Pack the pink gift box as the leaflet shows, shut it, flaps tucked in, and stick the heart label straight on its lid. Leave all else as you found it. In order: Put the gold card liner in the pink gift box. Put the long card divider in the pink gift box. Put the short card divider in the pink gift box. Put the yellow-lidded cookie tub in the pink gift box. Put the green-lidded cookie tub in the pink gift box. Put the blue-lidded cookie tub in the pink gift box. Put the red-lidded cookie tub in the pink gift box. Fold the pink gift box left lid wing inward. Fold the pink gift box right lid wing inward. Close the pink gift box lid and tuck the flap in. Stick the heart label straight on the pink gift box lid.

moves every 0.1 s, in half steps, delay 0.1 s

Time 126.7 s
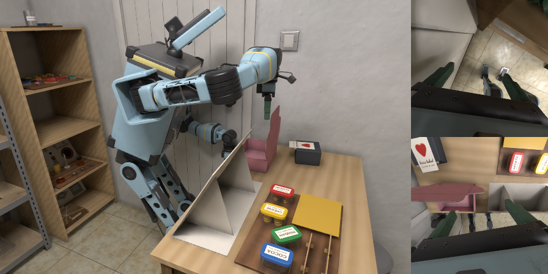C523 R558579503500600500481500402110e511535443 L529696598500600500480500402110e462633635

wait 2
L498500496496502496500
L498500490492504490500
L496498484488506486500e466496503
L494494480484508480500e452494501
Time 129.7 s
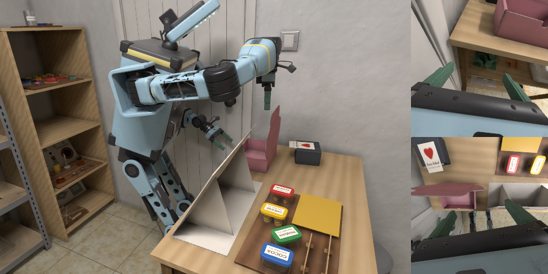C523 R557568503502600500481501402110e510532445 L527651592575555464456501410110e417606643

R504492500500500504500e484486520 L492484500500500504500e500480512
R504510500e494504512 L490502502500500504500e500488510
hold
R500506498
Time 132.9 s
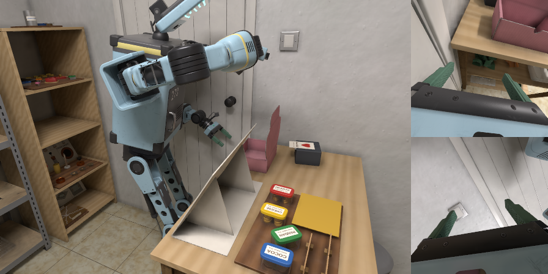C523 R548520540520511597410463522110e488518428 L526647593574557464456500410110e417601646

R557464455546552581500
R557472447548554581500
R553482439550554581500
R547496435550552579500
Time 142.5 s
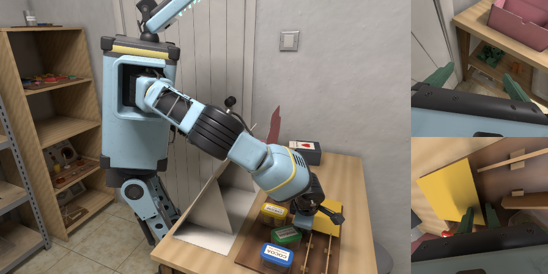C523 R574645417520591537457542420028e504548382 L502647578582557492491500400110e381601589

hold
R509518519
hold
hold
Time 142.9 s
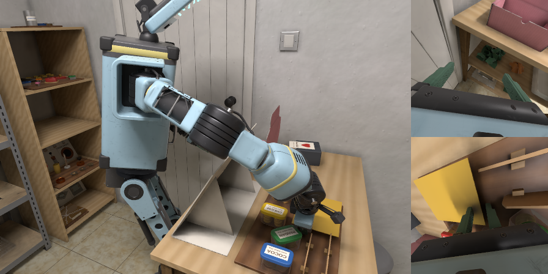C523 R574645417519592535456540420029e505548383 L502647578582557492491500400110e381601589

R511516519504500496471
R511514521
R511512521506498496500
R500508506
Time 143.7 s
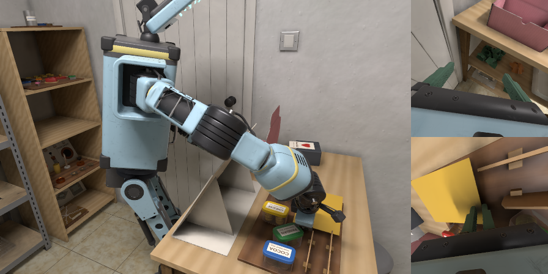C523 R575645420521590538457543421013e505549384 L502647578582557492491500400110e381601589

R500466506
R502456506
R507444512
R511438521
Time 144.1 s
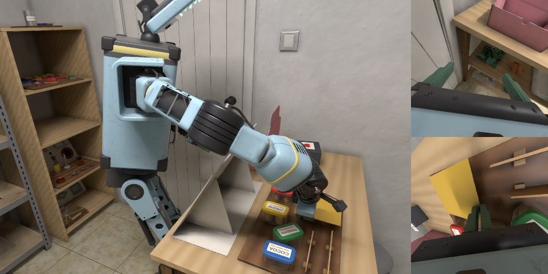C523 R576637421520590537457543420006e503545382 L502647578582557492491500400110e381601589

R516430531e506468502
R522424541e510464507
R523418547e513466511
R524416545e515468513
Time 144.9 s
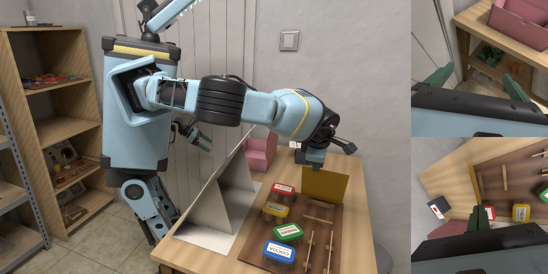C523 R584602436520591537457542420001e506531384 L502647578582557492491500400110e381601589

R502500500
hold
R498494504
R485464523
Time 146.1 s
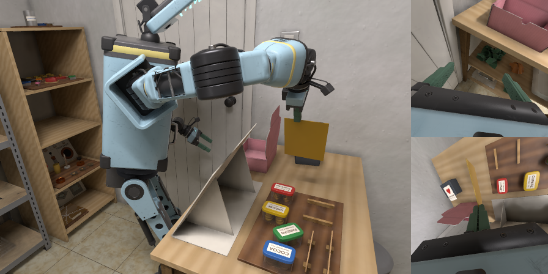C523 R571567458519592535458540419001e504517385 L502647578582557492491500400110e381601589

R465420562498498502500
R464424566498498502500e512452533
R462426572e510444539
R460432576
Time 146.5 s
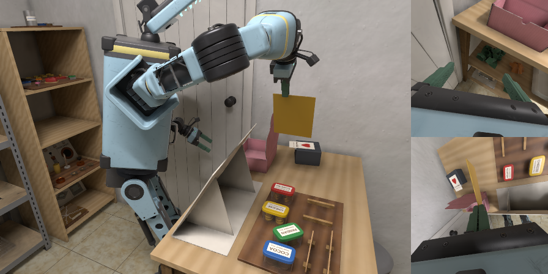C523 R564550472517592534458538418001e507508391 L502647578582557492491500400110e381601589

R460440580500498500500
R461450586498498502500
R461458590e519452563
R461466594e514452565
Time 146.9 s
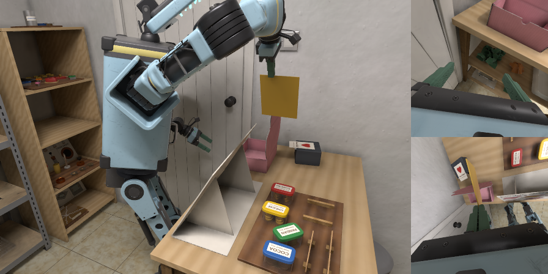C523 R555537490517593533458537417001e510497402 L502647578582557492491500400110e381601589

R459476598e514460569
R460490600e514464575
R463500600e514468581
R465506600502498500500e513474585
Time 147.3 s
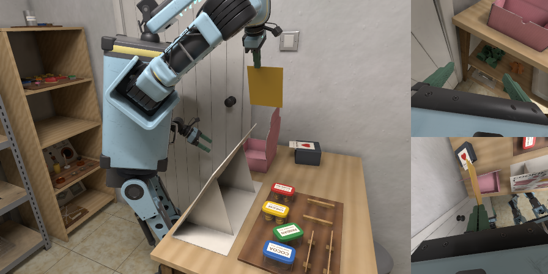C523 R546533511516593532458536417001e513488418 L502647578582557492491500400110e381601589

R466514600502498500500e512480583
R473534599e515490589
R481548595e517500589
R492564580500498500500e520512579
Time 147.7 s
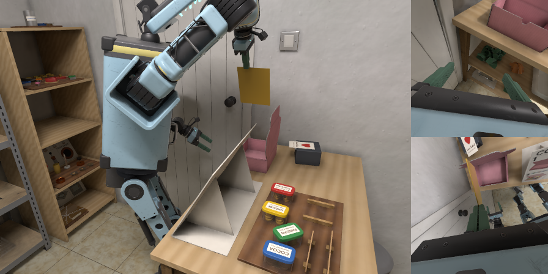C523 R540538533516593533459536416001e516484437 L502647578582557492491500400110e381601589

R502582566e524526569 Le500500500
R513592549500500500500e527536556
R522596533500500500500e524536543
R527606519
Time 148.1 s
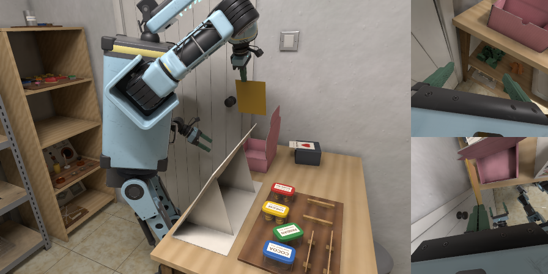C523 R541556546516593532459536416001e521488452 L502647578582557492491500400110e381601589

R529604516498498500500
R531602514
R527596514e522552531
R516560507500500500500e511528519
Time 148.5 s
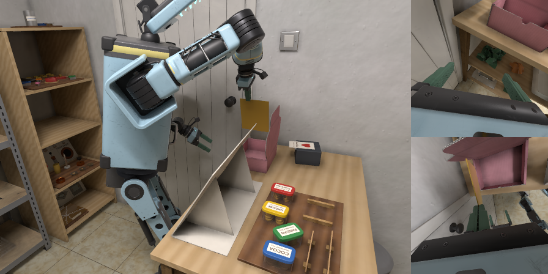C523 R547579550515594531460534415001e527500460 L502647578582557492491500400110e381601589

hold
hold
R500498500
R502504500
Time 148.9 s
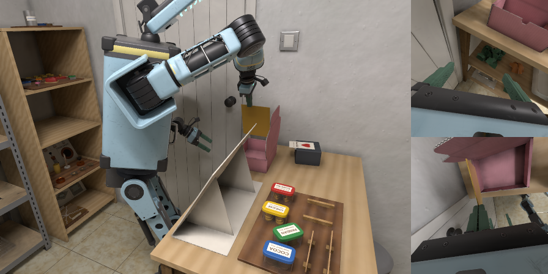C523 R548584550515594531460534415001e528503462 L502647578582557492491500400110e381601589

R510520493
R519536485
R521548485
R517556489
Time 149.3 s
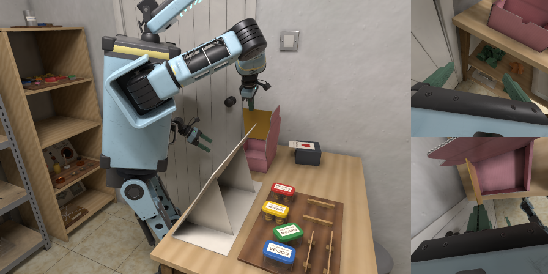C523 R551589548515594531460534415001e530506462 L502647578582557492491500400110e381601589

R508564494e509530511
R502576500e507534520
R500574504e507534522
R498554498e505524514
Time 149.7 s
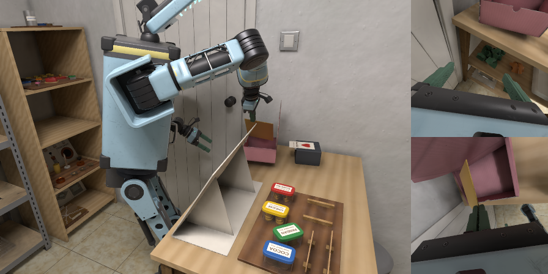C523 R552603547515594531460534415002e532513463 L502647578582557492491500400110e381601589

R493544486498500502500e504518504
R489536477496500502500
R484536465494500502500
R478542455494498504500e512524471
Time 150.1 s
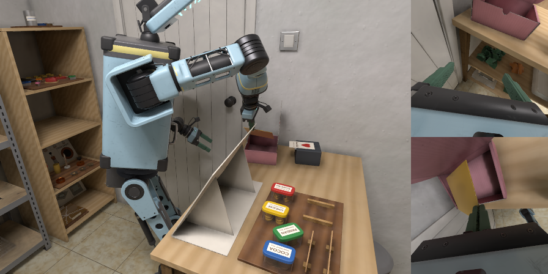C523 R551612544514594530460533415003e533517465 L502647578582557492491500400110e381601589

R481540453494500502500e514534461
R480544455494500502500e514542465
R482544463494500502500
R484546467496500504500e509538478
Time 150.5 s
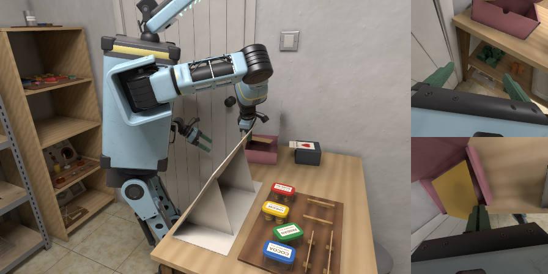C523 R546622534512596526460529413003e535523458 L502647578582557492491500400110e381601589

R488544471496500502500e507544476
R489544475496500502500e505540484
R493534482496500502500
R497520490
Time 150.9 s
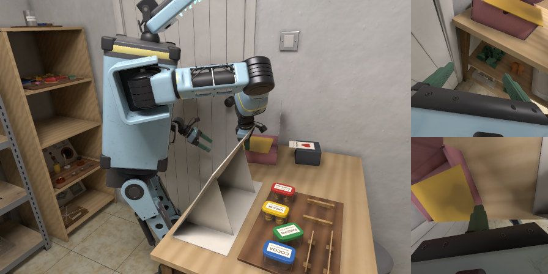C523 R543631528511597523459525412000e537531453 L502647578582557492491500400110e381601589

hold
R500500502
hold
R498498508500498500500
R492490532498492502500
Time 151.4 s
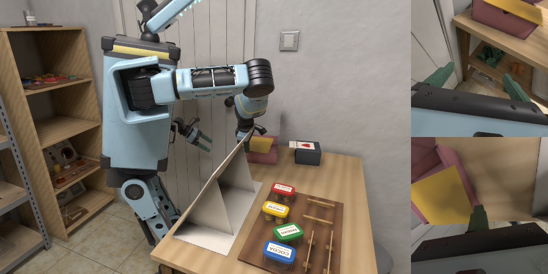C523 R543633528510597522459524412000e537533453 L502647578582557492491500400110e381601589

R487488553496486502500
R487490561494486502500
R487494561496490500500
R487498561498494500500e489510557
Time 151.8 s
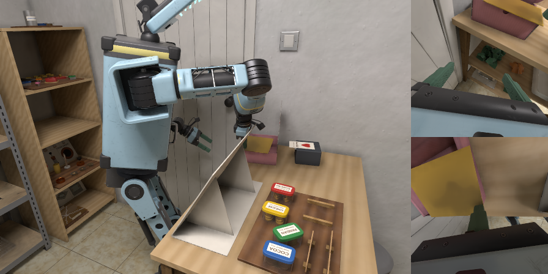C523 R541630537507598520466522408000e536534462 L502647578582557492491500400110e381601589

R489502563e487512557
R491506562e485518555
R491514554e483522547
R496524538
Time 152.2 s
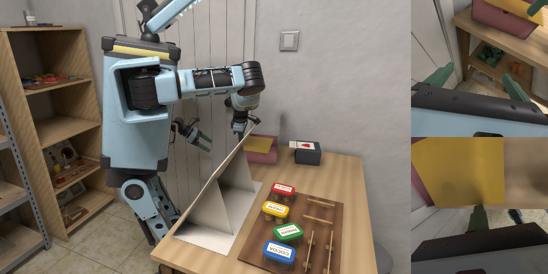C523 R539631551507598519469520407000e533537474 L502647578582557492491500400110e381601589

R501534522
R507536510
R512526505
R516514499
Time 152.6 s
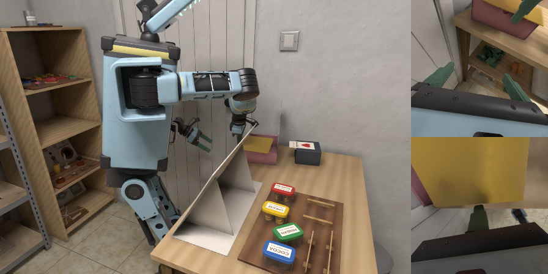C523 R538637557507598519469520407000e531544480 L502647578582557492491500400110e381601589

R516504497
R518500495
R516500495
R514500497
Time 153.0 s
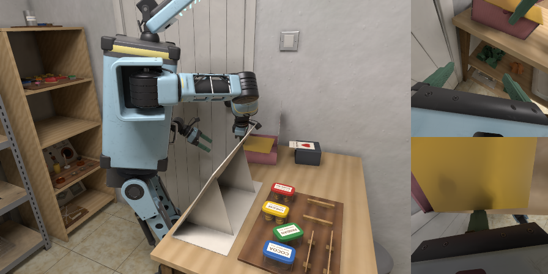C523 R542639556507598520469521407000e531546479 L502647578582557492491500400110e381601589

R510500497
R502500498
R496500502
hold
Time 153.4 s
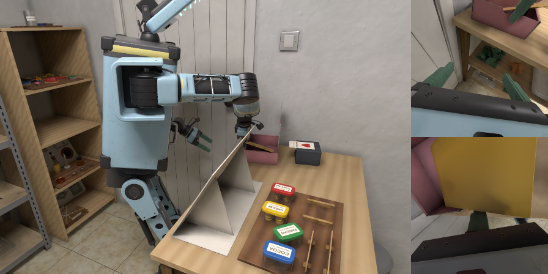C523 R544639556507598520468521407000e531546478 L502647578582557492491500400110e381601589

hold
hold
R485490483496500502500
R472482464494500502500e511466483
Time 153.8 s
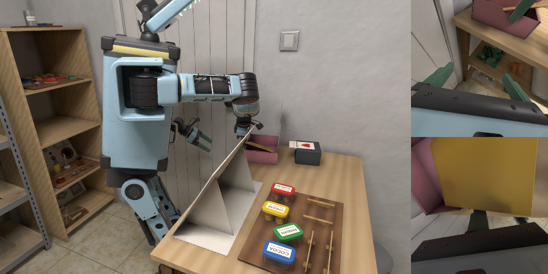C523 R543639556507598520469521407000e531546479 L502647578582557492491500400110e381601589

R471482446492500502500e514460471
R474486434490500503500e514466463
R476488429490500505500e512468459
R480490427490500505500e510470458
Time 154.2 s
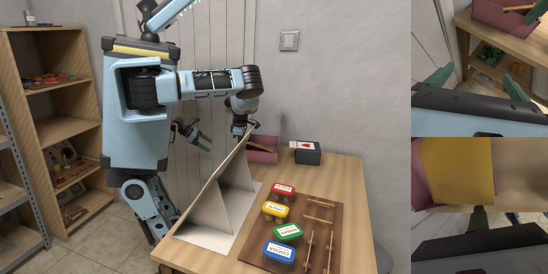C523 R537635545505599514468515406000e534539473 L502647578582557492491500400110e381601589

R494492430490500503500
R511494437490498503500
R537496452490500503500
R558500469492500504500
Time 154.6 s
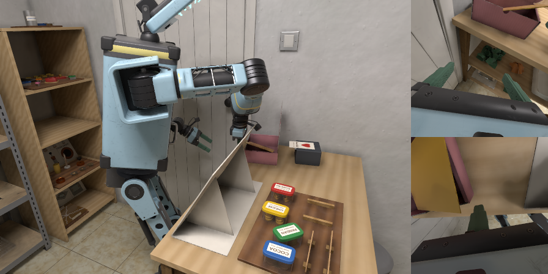C523 R536633530503600507468507405000e536534463 L502647578582557492491500400110e381601589

R565502480494500504500
R565500484494500502500
R552500493e500508508
R540500506496500500500
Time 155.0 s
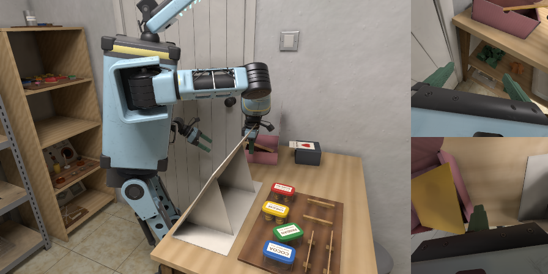C523 R549633525500600502468501405000e536537460 L502647578582557492491500400110e381601589

R525500517
R513500523
R507500522
R505500522
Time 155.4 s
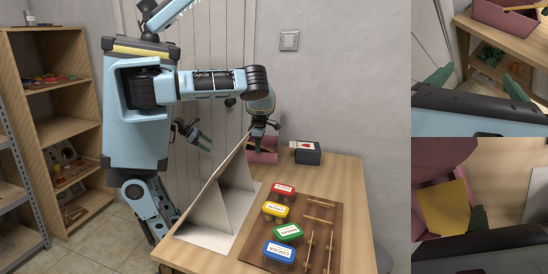C523 R555633527500600500468500405000e536539464 L502647578582557492491500400110e381601589

R507502520
R507500520
R507500520
R505500520
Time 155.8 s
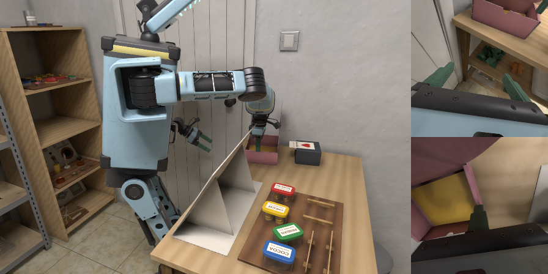C523 R557633532500600500468500405000e535541468 L502647578582557492491500400110e381601589

R503500512
R502500504
hold
hold
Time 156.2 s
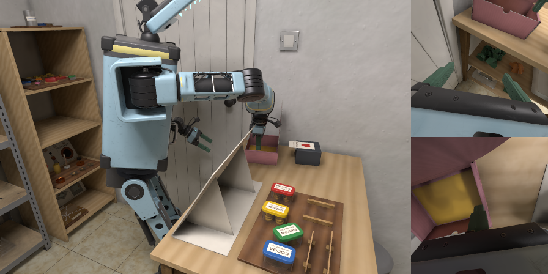C523 R557634535500600500468500405000e534542471 L502647578582557492491500400110e381601589

hold
R498496494498498492528
R497494490495496484500
R495494488493494478500
R495498486493494478500
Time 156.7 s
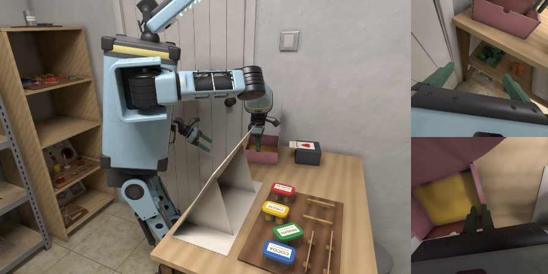C523 R557633534506600498470500405019e534539471 L502647578582557492491500400110e381601589

R498512492495496482500e500500504
R500528498495498488500e498522508
R498536498497500490500e498534508
R500530500497500490500e498532504
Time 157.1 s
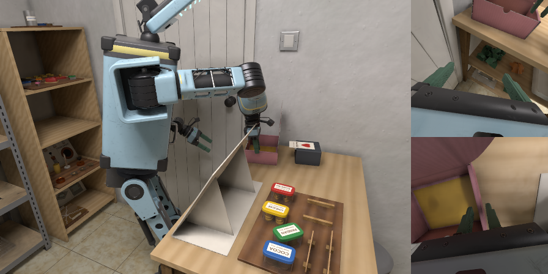C523 R556636532520598494473500404028e534539472 L502647578582557492491500400110e381601589

R500522500498500494500e498524502
Re500510500
R502498500
R498500500500500500472
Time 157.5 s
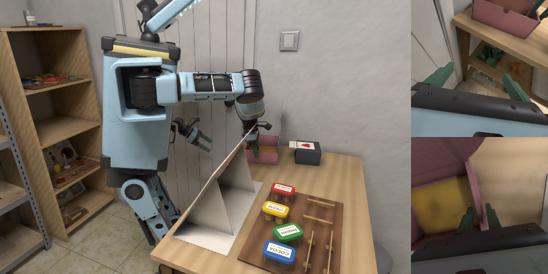C523 R557640532525597493473500404028e534543472 L502647578582557492491500400110e381601589

R500500500
hold
hold
hold
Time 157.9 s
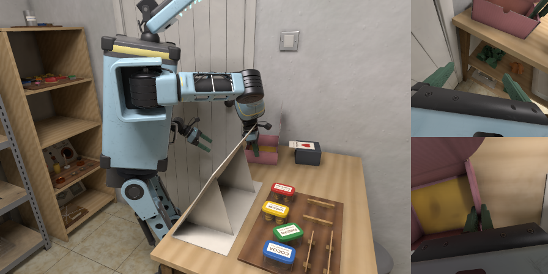C523 R557640532525597493473500404009e534543472 L502647578582557492491500400110e381601589

hold
R489500487500504500500
R477500477500508500500
R475500473500508500500
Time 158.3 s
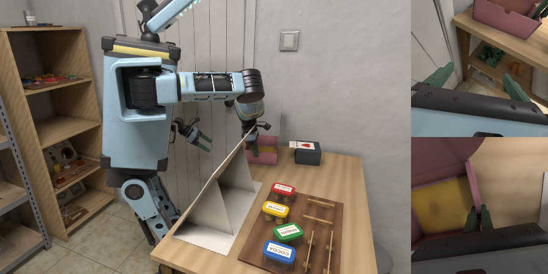C523 R555640530525597492471500404009e534543472 L502647578582557492491500400110e381601589

R475500475500508500500
R473500475500508500500
R473500473500508500500
R473502473500510500500
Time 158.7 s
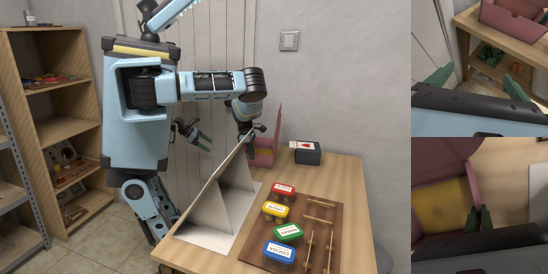C523 R549640524524597491465500406009e535541468 L502647578582557492491500400110e381601589

R475502473500510500500
R473502475500508500500
R475502475500508500517e506510472
R485502483e503514476
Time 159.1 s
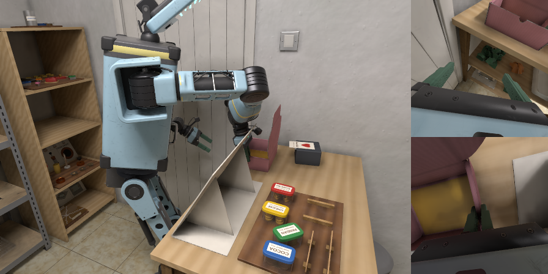C523 R544640519524596489459500409010e536540464 L502647578582557492491500400110e381601589

hold
R500498502
hold
hold
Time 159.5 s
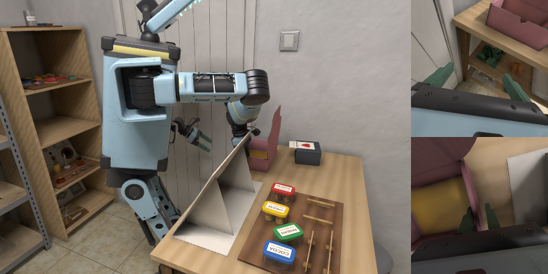C523 R542640517524597489457500410026e536542461 L502647578582557492491500400110e381601589

hold
R498484506
R497462514
R495436514
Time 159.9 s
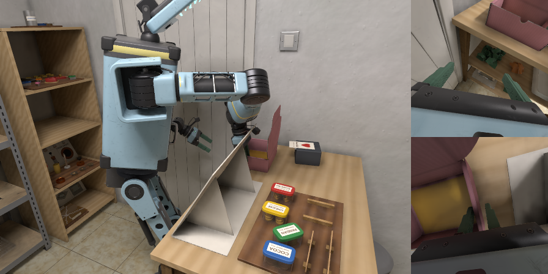C523 R542639518523597489457500410026e536541461 L502647578582557492491500400110e381601589

R496416504500498500500e501442486
R506402492498490504500e499432474
R519400485496482508500e498434462
R529400480493476510500e494438456
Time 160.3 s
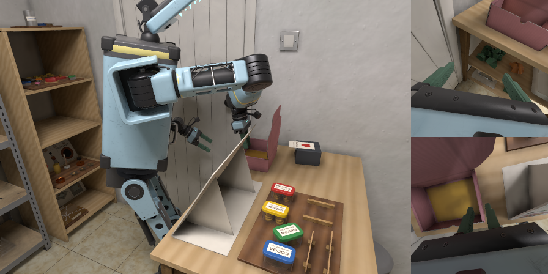C523 R543619518522597489462498407026e536530458 L502647578582557492491500400110e381601589

R534402472491472510500e493446454
R536404466491470510500e491450449
R536416456491470512500e489460445
R540436436493472510500e488470433
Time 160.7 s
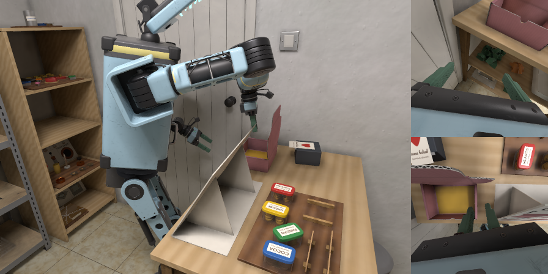C523 R550598512517598488483491402026e535517448 L502647578582557492491500400110e381601589

R539460418494476508500
R531496404496484506500
R526518399498492502500
R519536401498494502500e482518421
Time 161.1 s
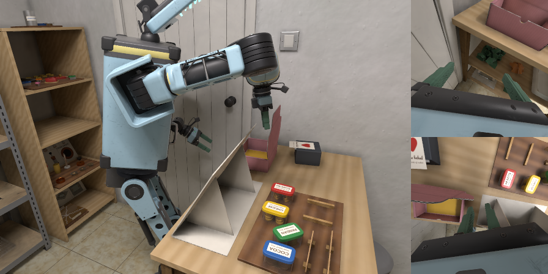C523 R557592493514598487499487401026e532514431 L502647578582557492491500400110e381601589

R517540403498492502500e478518425
R517538403498488504500e474522424
R515538401498484506500e472524426
R516538399498480508500e468524428
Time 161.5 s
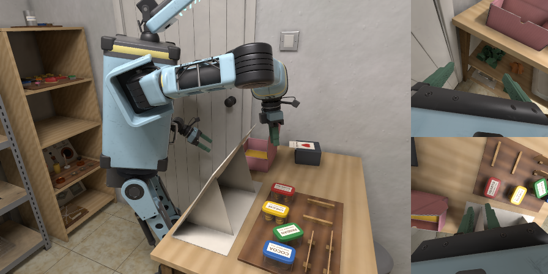C523 R561600472512598487507486401026e527518414 L502647578582557492491500400110e381601589

R516536399498478508500e466524434
R516532399498476508500e463522440
R516534397497472510500
R516532399497470510500e463538446
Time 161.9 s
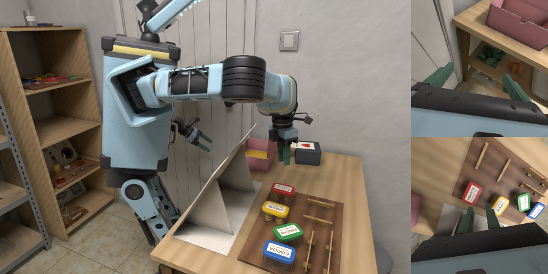C523 R564608450508599488525487404026e519524399 L502647578582557492491500400110e381601589

R514532397497468510500
R514532397495468512500
R516530397495466512500
R514530397495466512500
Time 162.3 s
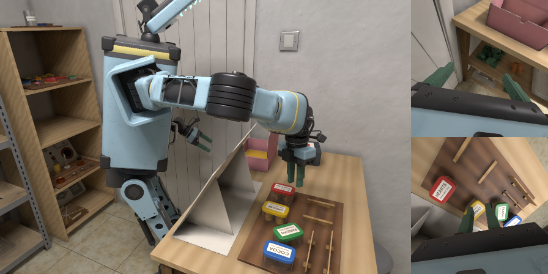C523 R567615427502599488548488413026e512531389 L502647578582557492491500400110e381601589

R514530397497466512500
R514530397497466512500
R514530399495466512500
R514530397495466510500
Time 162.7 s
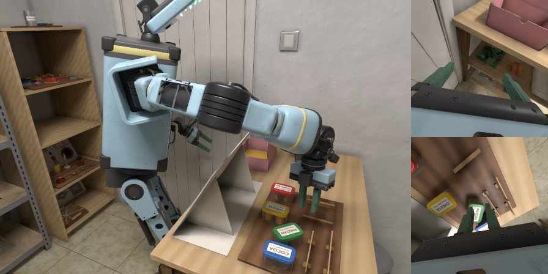C523 R570621405496599486570493428026e508535385 L502647578582557492491500400110e381601589

R516530397497468510500
R516530397497468512500
R513526405495470510500
R507516440498482506500
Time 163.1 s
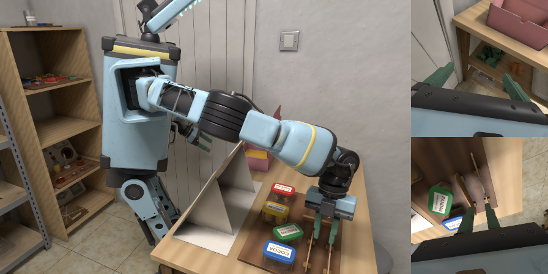C523 R573628382490598483585499447026e508540385 L502647578582557492491500400110e381601589

hold
R502500500498498500500
hold
R502504502500498500494
